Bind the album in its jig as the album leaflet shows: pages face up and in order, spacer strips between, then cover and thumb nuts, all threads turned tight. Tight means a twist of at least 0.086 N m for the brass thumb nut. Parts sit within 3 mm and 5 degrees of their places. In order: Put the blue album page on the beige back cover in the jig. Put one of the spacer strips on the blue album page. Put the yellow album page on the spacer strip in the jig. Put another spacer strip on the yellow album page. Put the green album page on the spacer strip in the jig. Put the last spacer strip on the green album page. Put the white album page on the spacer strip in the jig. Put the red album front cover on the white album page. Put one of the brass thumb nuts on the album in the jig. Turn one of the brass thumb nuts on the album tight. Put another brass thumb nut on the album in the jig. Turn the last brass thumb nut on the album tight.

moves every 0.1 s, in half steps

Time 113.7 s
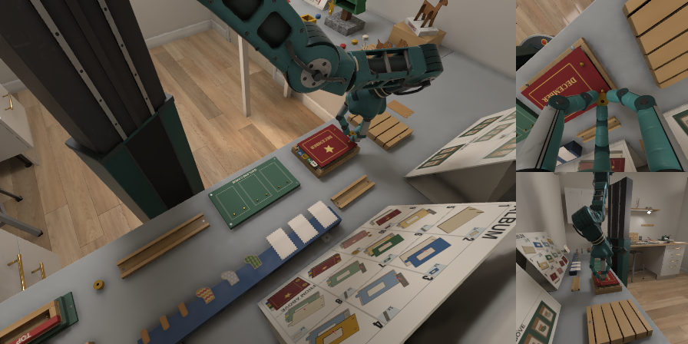C555 R569629374500600500588500453014t500485652i515508652m487507652e522557349

R502512499501478502500i491492495m508491495
R502510499500482500500i491492495m508491495
Ri492492495m509491495
R498500501500496500500i492492495m509491494
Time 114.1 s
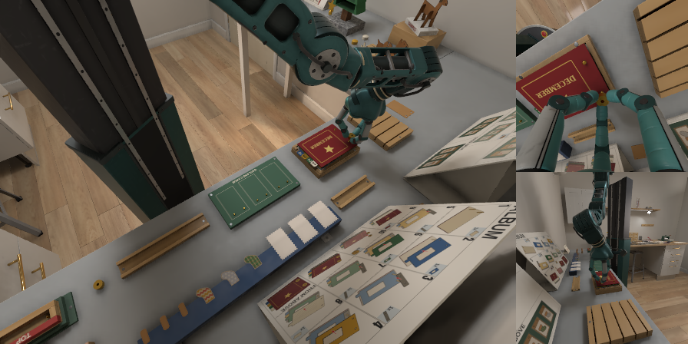C555 R569631374500600500593500462014t500485652i515508652m487507653e524554350

Ri492492495m509491494
R500500500i492492495m509491494
Ri492492495m508491495
Ri492492495m508491495
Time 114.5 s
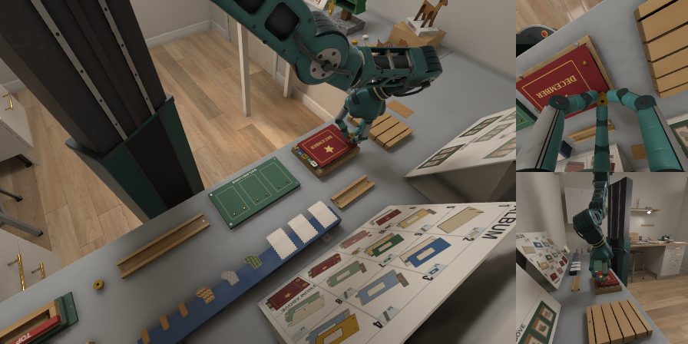C555 R569631374500600500593500463014t500485652i515508652m487507652e525554351

R500504500i492492495m508491495
R500508500i492492495m509491494
R500512500i492492495m509491494
R500512500i492492495m508491494
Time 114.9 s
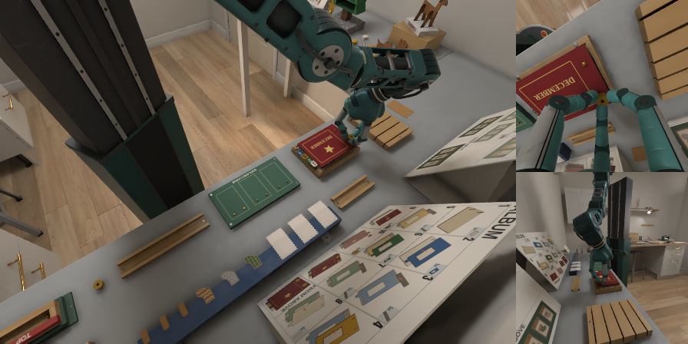C555 R569633374500600500593500463014t500485652i515508652m487507652e525553351

R500510500i492492495m508491495
R500508500i492492495m508491495
Ri492492495m508491495
Ri492492495m509491494
Ri492492495m509491494
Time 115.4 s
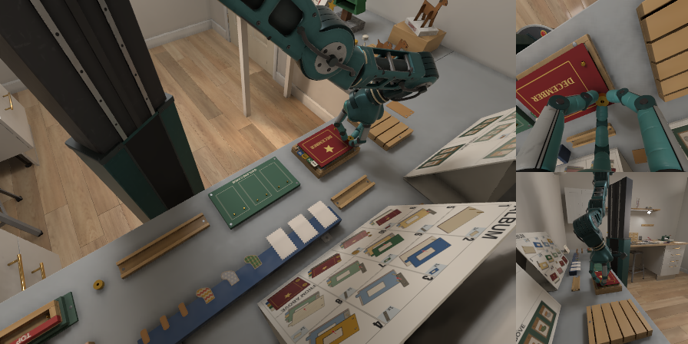C555 R569634374500600500593500463014t500485652i514508652m487507652e526552351

Ri492492495m509491494
R500502500500502500500t500510496i492492495m509491495
R501502502500530500500t500510495i491491494m510490494
R503502501499570498500i491491494m510490494
R502502499499596498500i491491495m510490494
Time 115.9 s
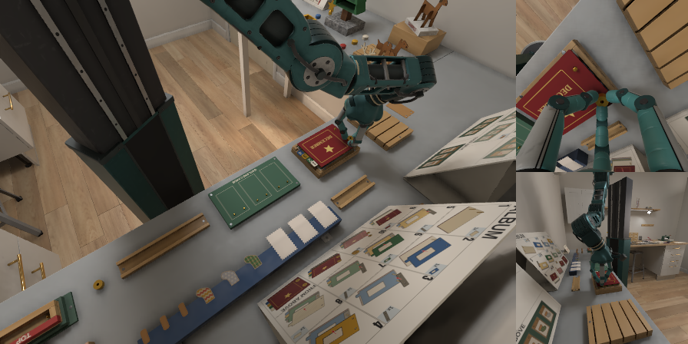C555 R569634374500600500577500436014t500485652i514508651m487507652e523556349

R500502500500604500500i492492495m510490494
R502502499500606500500i492492495m510490494
R502502499500604500500i491491495m510490494
R502502499499604498500i492491495m510490494
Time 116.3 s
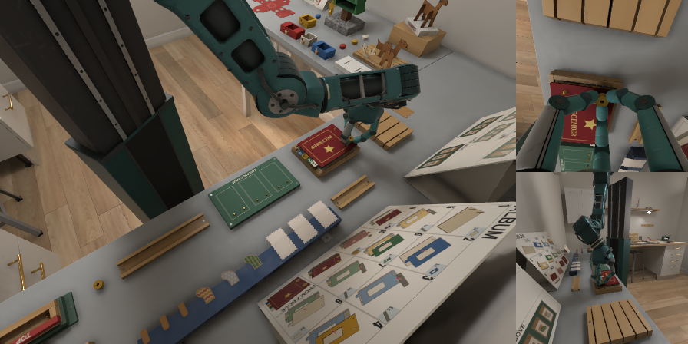C555 R569634374499600499513499401014t500485652i514508652m487507652e509567344

R502502499501606497500i492492495m510490494
R500502500501606497500i492492495m510490494
R500502500499606498500i492492495m510490494
R500502500500606500500t500510496i492491495m510490494
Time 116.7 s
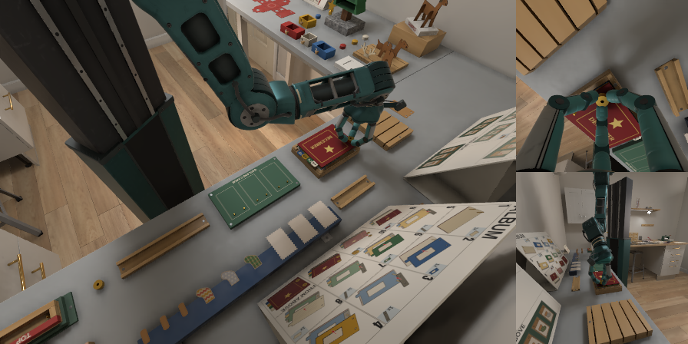C555 R569634375499600499442499419014t500485652i514508652m487507652e497573342

R500502500499604498500i492491495m509490494
R500502500501574497500i492491495m509490494
R500502500501534497500i492491495m509490494
Rt500510495i491491494m509490493
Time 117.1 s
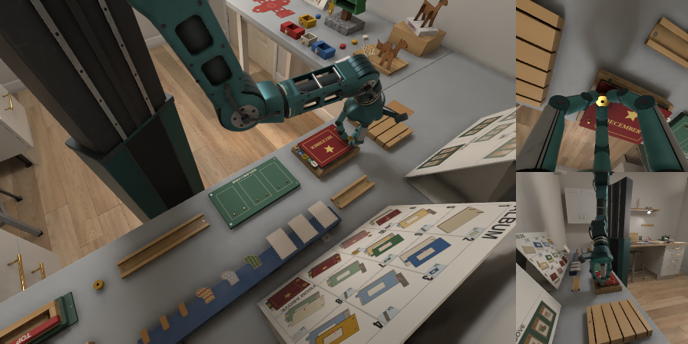C555 R569634375500600501413501450014t500485652i514508652m487507652e492575343

Ri491491494m509490493
Rt500509495i492492495m509491494
Rt500504498i497496498m504496498
R501498497498498501500t500499500i500500501m500500501
R501498497498470501500t500499500i501500500m499500500
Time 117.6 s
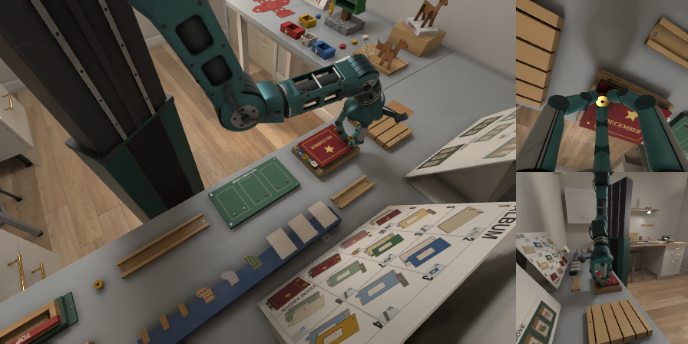C555 R569634375500600501413500450015t500485652i515509652m487508652e492575343

R501500497498430501500t500499500i501501500m499501500
R502500499500404500500t500498500i502501500m498501500
R501498502503396501500t500498500i503502500m497501500
R500498500503396501500t500498500i501501500
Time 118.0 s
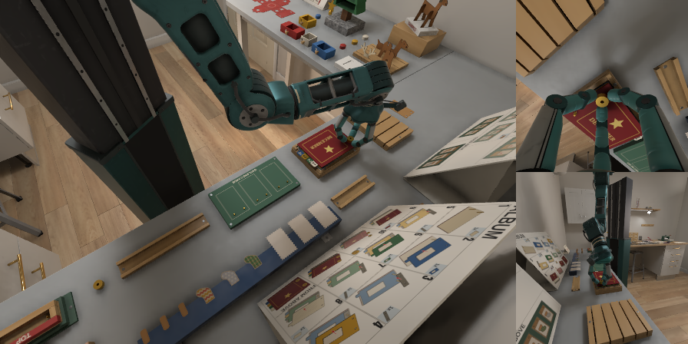C555 R569634374500600499456499410020t500482653i517510652m484509653e497573342

R502498499502396499500t500498500m498501500
R503500501500396500500
R503500501501396502500
R503498501501396502500
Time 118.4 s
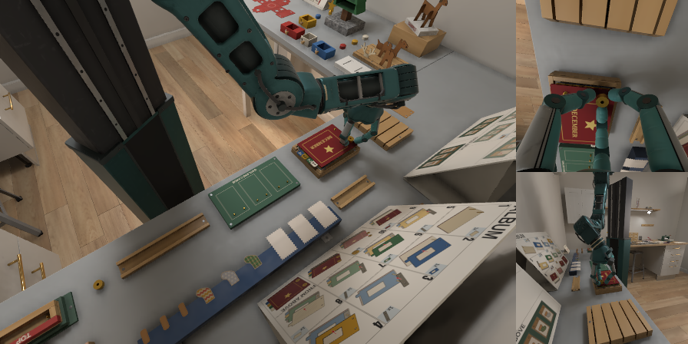C555 R569634374500600499529499404023t500480653i517510652m483510653e510567344

R502498499501398502500
R500498500500398500500
R500498500500398500500
R500498500499426503500
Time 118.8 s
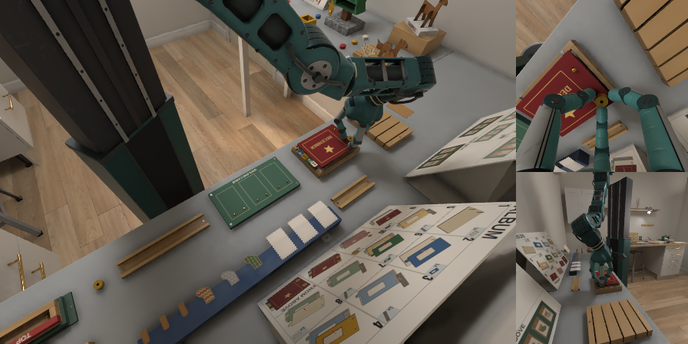C555 R569634374501600500581499441023t500480653i517510652m482510653e523556349

R499498503499466503500
hold
R499500498
Rt500501500m502499500
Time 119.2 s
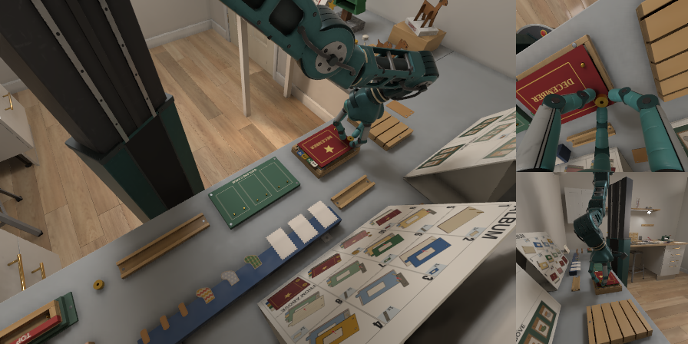C555 R569634375500600500593500463023t500480653i517510652m482510653e526552351

Rt500505500i496498501m505497500
Rt500505500
Rt500505500i496498500m505497500
Rt500500499i494497499m501499499
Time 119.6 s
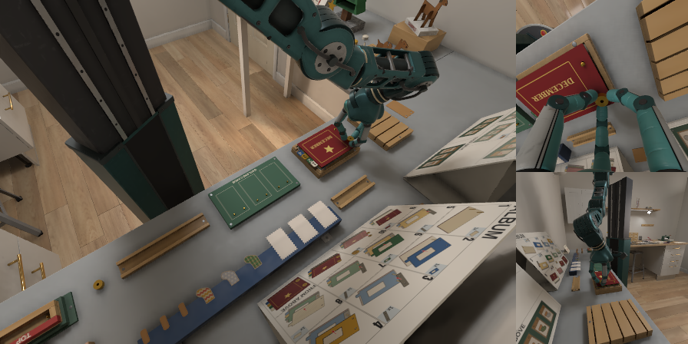C555 R569634374500600500593500462016t500483653i514508653m486508654e526552351

Rt500503498i496498498m505497497
Rt500507497i492495496m510494495
Rt500508497i491495495m511494495
hold
R500500500500528500500m510494495
R500500500499570498500
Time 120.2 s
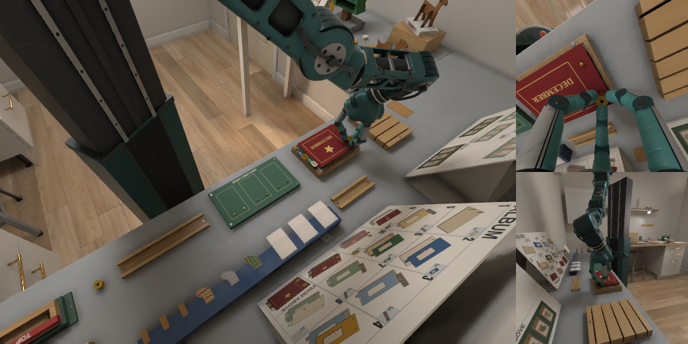C555 R569634374500600500590500456014t500484652i513508653m487508653e525553350

R500500500499596498500t500508497i491494495
R500500500501604497500t500509496i490494494m511493494
R500500500502604499500t500510496i488493494m513492493
R500500500502604499500t500510495i488493493m513492492
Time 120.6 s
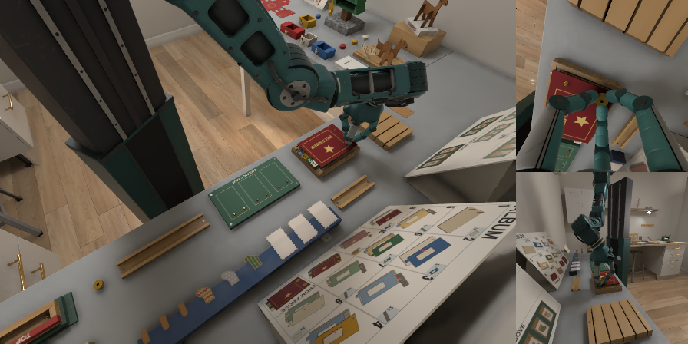C555 R569634374500600499539499408014t500485652i513508653m487508653e512565344

R500500500500602500500m513492492
R500500500499602498500
R500500500499604498500m513492493
R500500500499604498500
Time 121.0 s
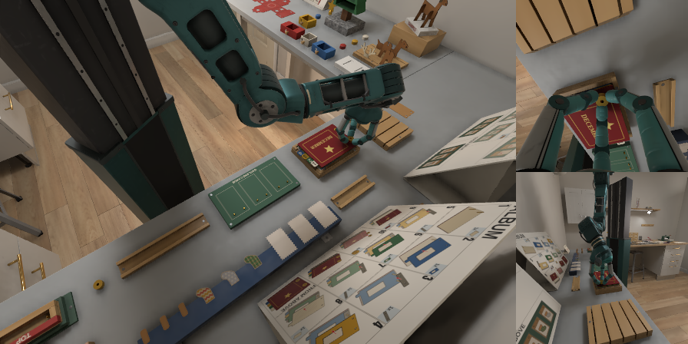C555 R569634374500600499467499406014t500485652i513508653m487508653e499572342

R500500500499604498500
R500500500499604498500
R500500500501574497500
R500500500501534497500
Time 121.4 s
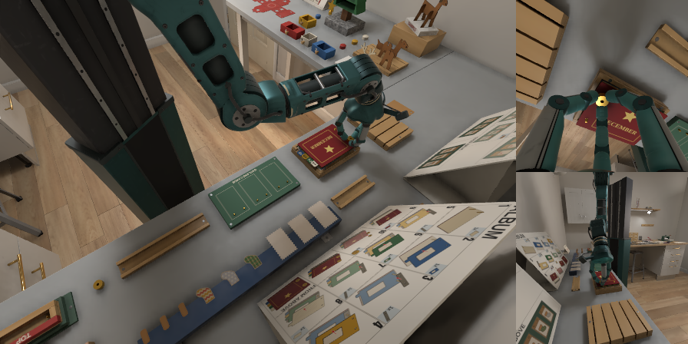C555 R569634374500600500415500447014t500485652i513508653m487508653e492575343

Rt500509496m512492493
Rt500507497i491494495m509494495
Rm509494495
Rt500506498i492495496m508494496
Rt500503499i496498498m504497498
R500500500500498500500t500500499i500500499m500500499
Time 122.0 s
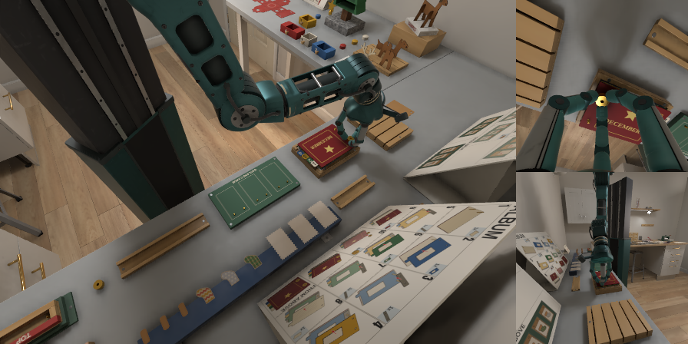C555 R569634374501600500413500450015t500484653i514508653m486508653e491575343

R499500498501468502500t500499500i501500500m499500500
R499500498499430503500t500498500i501501500m499501500
R502500499500404500500t500498500i502501500m498501500
R500500500502396499500t500497500i503502500m497502500
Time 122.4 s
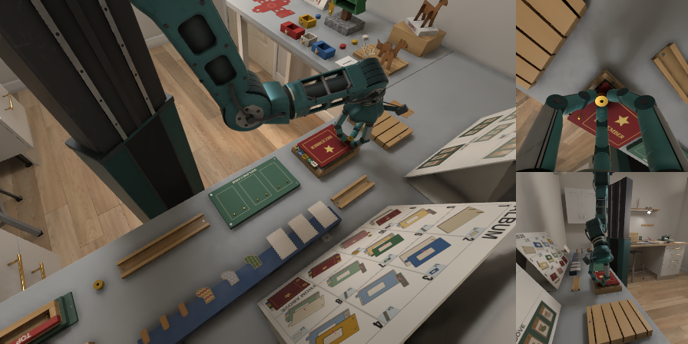C555 R569634374500600499441499420019t500482653i516509653m485509653e495574342

R500500500503394501500
R502498499501394502500t500499500
R504498500500394500500
R503500501500394500500
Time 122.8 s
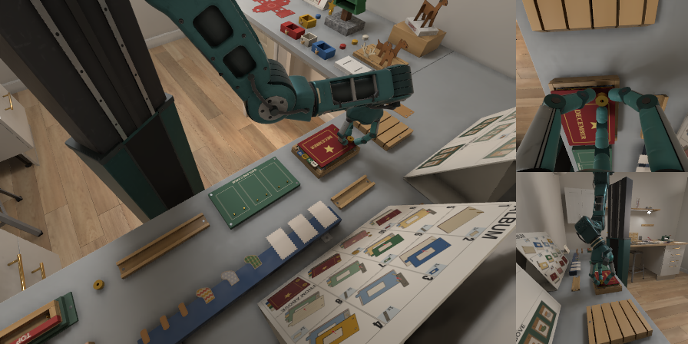C555 R569634374501600500513499401024t500480653i518510653m482510653e507569343

R500500500501394502500
R500498500501394502500
R500498500500394500500
R500498500498396501500
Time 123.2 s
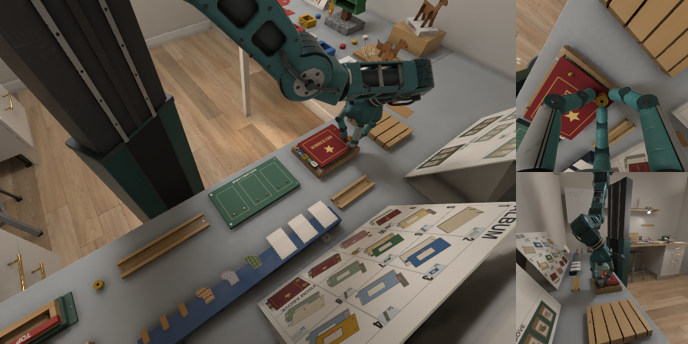C555 R569634374501600500571500429024t500480653i518510653m482510653e520559348

R500498500499426503500
R501498502501466502500
hold
hold
